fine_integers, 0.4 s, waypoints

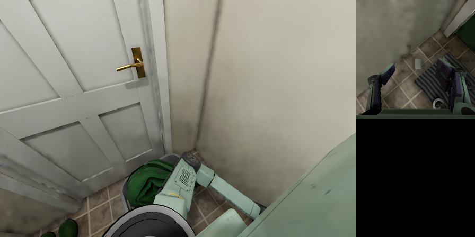R 61 -469 392, -28 -37 -89, -76 65 -3, 95. Head -30 44. Camera 227 -41 1251, 62 -36 -69, -50 -87 0
6083,-46910,39196,11256,-24552,3104,9491,-5246,7680

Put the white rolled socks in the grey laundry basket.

6075,-46899,35119,11254,-24554,3103,9493,-5248,7674
